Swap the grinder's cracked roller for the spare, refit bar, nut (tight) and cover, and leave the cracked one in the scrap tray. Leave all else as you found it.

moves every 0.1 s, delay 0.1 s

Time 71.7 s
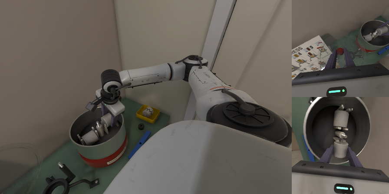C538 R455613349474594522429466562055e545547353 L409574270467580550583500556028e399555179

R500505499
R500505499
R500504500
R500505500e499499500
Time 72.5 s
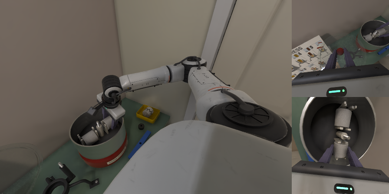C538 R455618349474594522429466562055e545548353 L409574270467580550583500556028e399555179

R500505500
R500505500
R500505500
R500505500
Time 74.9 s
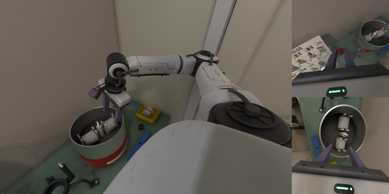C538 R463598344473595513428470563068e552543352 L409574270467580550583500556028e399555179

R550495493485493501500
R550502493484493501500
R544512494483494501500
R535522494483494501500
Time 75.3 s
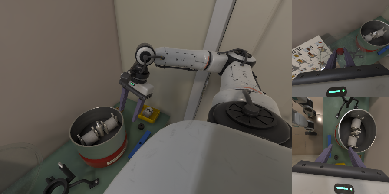C538 R483596341471595489422483560068e575540344 L409574270467580550583500556028e398555179

R524534495484493501500
R514544496485493501500
R507550496487494501500
R502551497489496501500
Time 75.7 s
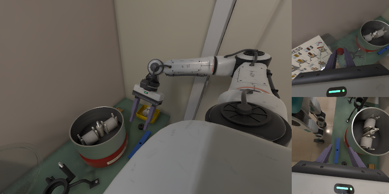C538 R493612339472589464417496555068e582538339 L409574270467580550583500556028e399555179

R501548498493497501500
R501543499
R500534499500500500500
R500524500500500500500
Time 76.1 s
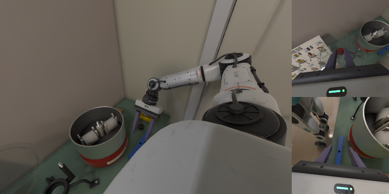C538 R493632338472585455415500552068e575542343 L409574270467580550583500556028e399555179

R500513500
hold
R500500500
hold
R500500501500500500482
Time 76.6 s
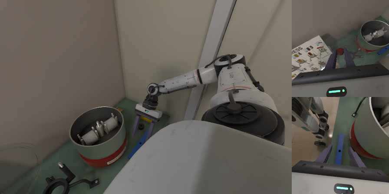C538 R493637338472585455415500552068e573543345 L409574270467580550583500556028e399555179

R500505501
R500513500
R500518500
R501519501
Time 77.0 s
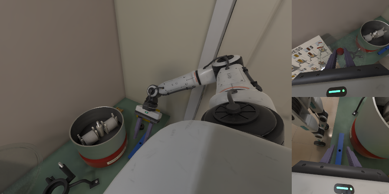C538 R493641338472585454415500552050e572544345 L409574270467580550583500556028e399555179

R501518501
R500515500
R500509500
hold
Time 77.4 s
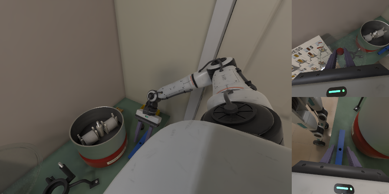C538 R493648338472585454415500552050e569547346 L409574270467580550583500556028e399555179

hold
R500500500500500500460
R500500500500500500460
R500500500500500500460
hold
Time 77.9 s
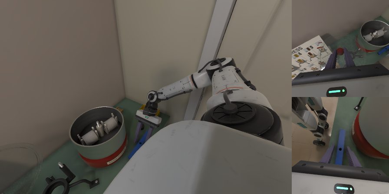C538 R493648338472585454415500552050e569547347 L409574270467580550583500556028e399555179

R500500500500500500467
hold
R500499500
R500492500
R500481500
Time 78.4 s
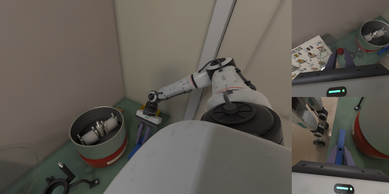C538 R493648338472585454415500552025e569547347 L409574270467580550583500556028e399555179

R500467500
R500455501
R499449500
R500447499500501500500
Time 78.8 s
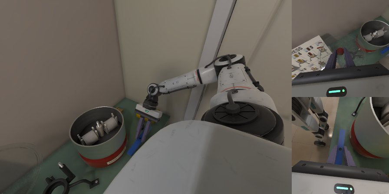C538 R493635338472585455415500552025e574543344 L409574270467580550583500556028e399555179

R500446500
R500446500499502500500
R495447500499503500500
R489449499499504500500
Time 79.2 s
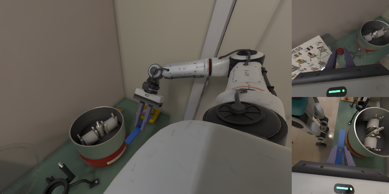C538 R493611338471585456416499554025e581538340 L409574270467580550583500556028e399555179

R475461499499505500500
R459476499499505500500
R449489500500505500500
R446497500500505500500
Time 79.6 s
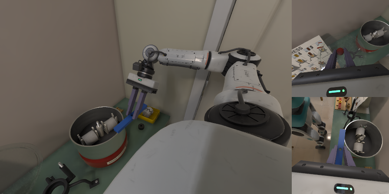C538 R483594338469585457420500560025e575540344 L409574270467580550583500556028e398555179

R445500499500504501500e456510518
R445501499500504501500e455507514
R449503500501503501500e458506510
R456507500501503501500e462504507
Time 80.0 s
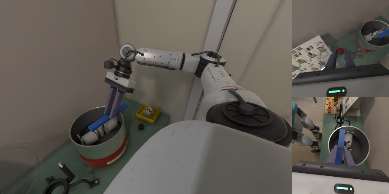C538 R459594338466585459424501564025e555545351 L409574270467580550583500556028e399555179

R471512500e477505503
R487516500
R498513500
hold
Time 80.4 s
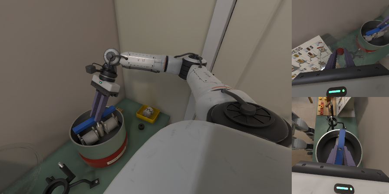C538 R446598337465585461425500566025e544547353 L409574270467580550583500556028e399555179

hold
hold
R500501501
R500503501
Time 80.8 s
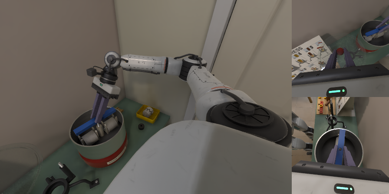C538 R446600337465585461425500566025e544547353 L409574270467580550583500556028e399555179

R500505501500499500500
R500505501
R500505500
R500506500
